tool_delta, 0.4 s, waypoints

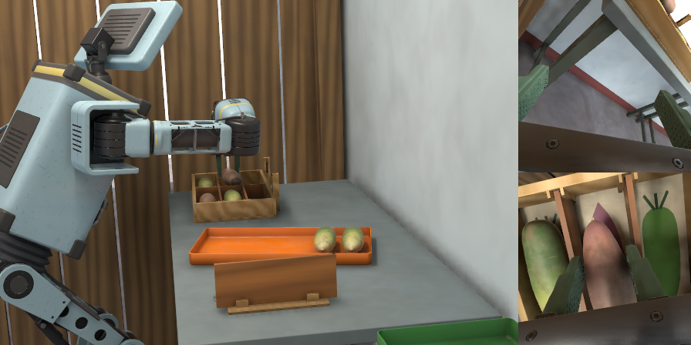R -120 510 2406, -4 96 29, 99 0 13, 43. L -536 591 2451, 96 27 -10, 7 -56 -83, 110. Base. Camera 585, -1 21 98, 100 5 0

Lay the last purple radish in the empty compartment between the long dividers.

R507501500503502504490 L500500500 B500500500
